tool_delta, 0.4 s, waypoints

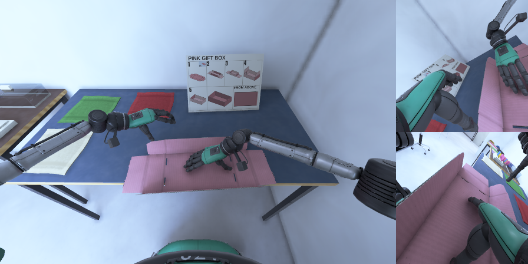R 50 581 304, 0 100 -5, -100 0 0, 96, tips 16 -37 105, 26 140 102, 5 151 105, -17 141 102, -31 125 84. L -146 449 417, 45 87 22, -76 50 -41, 96, tips 16 12 123, 21 -105 125, 4 -106 126, -13 -107 122, -28 -104 102. Base. Head 0 44. Camera 576, 0 74 67, 100 0 0

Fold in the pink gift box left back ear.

R501499504501501500500t500501501i500500500m499496504r500500500l500500500 L481504494512511518500t500500500i500499500m500500500r500500500l500500500 B500500500 E501499
